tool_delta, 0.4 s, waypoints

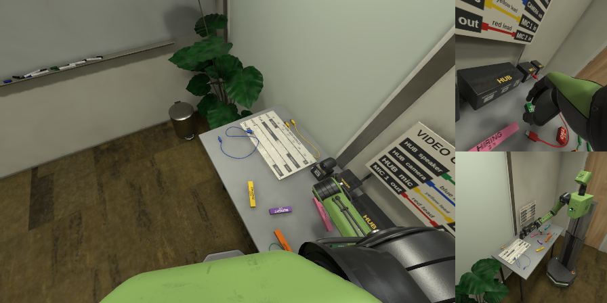R 428 738 155, 18 98 -2, 73 -14 -67, 24, tips 15 28 124, 24 67 125, 7 67 125, -10 40 66. Base. Head -9 57. Camera 845, 0 84 54, 100 0 0

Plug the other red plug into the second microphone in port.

R403488555516493506499t500500500i500500500m500500500r500500500 B500500500 E501500
